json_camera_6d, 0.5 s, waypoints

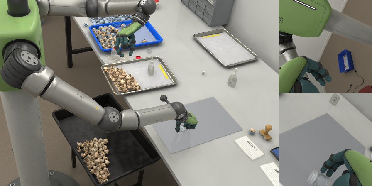R 203 166 1686, -13 71 69, 79 -35 51, 37, tips 15 21 124, 24 72 125, 6 73 125, -10 40 66, -21 39 60. L -58 -171 1538, 4 98 21, 91 -12 39, 26, tips 15 -27 125, 24 -67 125, 6 -68 126, -10 -40 66, -21 -40 60. Camera 1233, 8 -75 -65
{"right": {"position": [0.203, 0.166, 1.686], "rotation": [-0.602, -0.611, 0.514, 0.787, -0.347, 0.509], "gripper": 0.037, "thumb": [0.015, 0.021, 0.124], "index": [0.024, 0.072, 0.125], "middle": [0.006, 0.073, 0.125], "ring": [-0.010, 0.040, 0.066], "little": [-0.021, 0.039, 0.060]}, "left": {"position": [-0.058, -0.171, 1.538], "rotation": [-0.407, -0.176, 0.896, 0.912, -0.121, 0.391], "gripper": 0.026, "thumb": [0.015, -0.027, 0.125], "index": [0.024, -0.067, 0.125], "middle": [0.006, -0.068, 0.126], "ring": [-0.010, -0.040, 0.066], "little": [-0.021, -0.040, 0.060]}}

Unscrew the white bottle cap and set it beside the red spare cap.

{"right": {"position": [0.203, 0.165, 1.687], "rotation": [-0.601, -0.611, 0.515, 0.788, -0.347, 0.509], "gripper": 0.028, "thumb": [0.015, 0.022, 0.124], "index": [0.024, 0.068, 0.126], "middle": [0.006, 0.065, 0.125], "ring": [-0.010, 0.040, 0.066], "little": [-0.022, 0.039, 0.059]}, "left": {"position": [-0.058, -0.171, 1.538], "rotation": [-0.407, -0.176, 0.896, 0.912, -0.121, 0.391], "gripper": 0.026, "thumb": [0.015, -0.027, 0.125], "index": [0.024, -0.067, 0.126], "middle": [0.006, -0.068, 0.126], "ring": [-0.010, -0.040, 0.066], "little": [-0.022, -0.039, 0.059]}}
